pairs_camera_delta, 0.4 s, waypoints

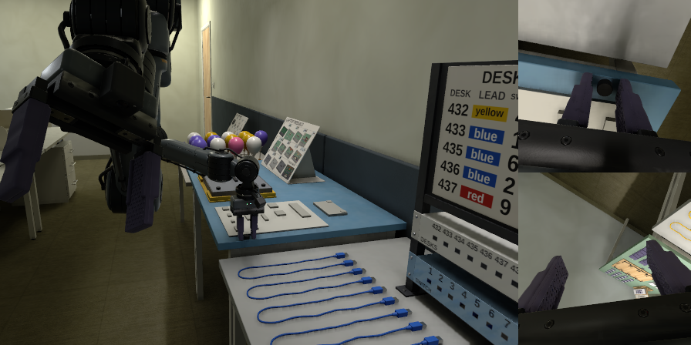R -141 23 308, 7 88 -46, 61 33 72, 94. L -37 191 1168, -1 97 25, -96 6 -27, 30. Base. Camera 490, 1 -97 -25

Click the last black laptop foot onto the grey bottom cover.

R: position x=+0 y=+0 z=+0 | L: position x=+0 y=+0 z=+0 grip=-18
